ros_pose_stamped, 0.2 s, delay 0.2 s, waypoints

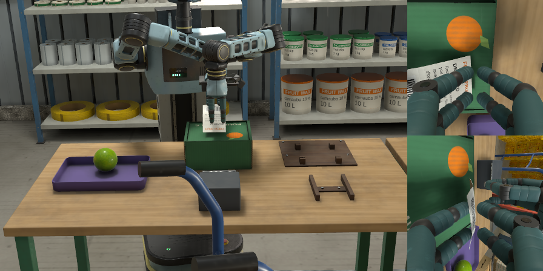R 440 36 190, 81 -18 -56, 54 -11 83, 6, tips 19 -12 130, 19 10 130, -19 10 130, -19 -11 131. L 531 28 172, 3 -1 -100, 98 -21 3, 3, tips 18 10 131, 19 -10 131, -19 -10 131, -19 10 131. Base. Camera 2231 -319 792, -92 16 -36, 18 98 -3
right_pose: {position: {x: 0.4399, y: 0.0357, z: 0.1900}, orientation: {x: 0.685, y: 0.556, z: 0.294, w: 0.369}}
right_gripper: {position: 0.0059}
right_thumb: {thumb_x: 0.0188, thumb_y: -0.0123, thumb_z: 0.1304}
right_index: {index_x: 0.0186, index_y: 0.0098, index_z: 0.1304}
right_middle: {middle_x: -0.0186, middle_y: 0.0102, middle_z: 0.1305}
right_ring: {ring_x: -0.0186, ring_y: -0.0115, ring_z: 0.1306}
left_pose: {position: {x: 0.5311, y: 0.0280, z: 0.1724}, orientation: {x: 0.777, y: 0.629, z: 0.009, w: 0.012}}
left_gripper: {position: 0.0032}
left_thumb: {thumb_x: 0.0185, thumb_y: 0.0098, thumb_z: 0.1309}
left_index: {index_x: 0.0186, index_y: -0.0096, index_z: 0.1310}
left_middle: {middle_x: -0.0186, middle_y: -0.0102, middle_z: 0.1314}
left_ring: {ring_x: -0.0186, ring_y: 0.0100, ring_z: 0.1307}
base: {forward: 0.0000, left: 0.0000, turn_left: 0.000}

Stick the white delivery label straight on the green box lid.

right_pose: {position: {x: 0.4438, y: 0.0466, z: 0.1687}, orientation: {x: 0.681, y: 0.556, z: 0.299, w: 0.371}}
right_gripper: {position: 0.0053}
right_thumb: {thumb_x: 0.0188, thumb_y: -0.0124, thumb_z: 0.1304}
right_index: {index_x: 0.0186, index_y: 0.0096, index_z: 0.1303}
right_middle: {middle_x: -0.0186, middle_y: 0.0103, middle_z: 0.1304}
right_ring: {ring_x: -0.0186, ring_y: -0.0116, ring_z: 0.1305}
left_pose: {position: {x: 0.5305, y: 0.0284, z: 0.1720}, orientation: {x: 0.777, y: 0.629, z: 0.009, w: 0.012}}
left_gripper: {position: 0.0039}
left_thumb: {thumb_x: 0.0185, thumb_y: 0.0111, thumb_z: 0.1311}
left_index: {index_x: 0.0186, index_y: -0.0099, index_z: 0.1312}
left_middle: {middle_x: -0.0186, middle_y: -0.0108, middle_z: 0.1313}
left_ring: {ring_x: -0.0186, ring_y: 0.0105, ring_z: 0.1306}
base: {forward: 0.0000, left: 0.0001, turn_left: 0.000}
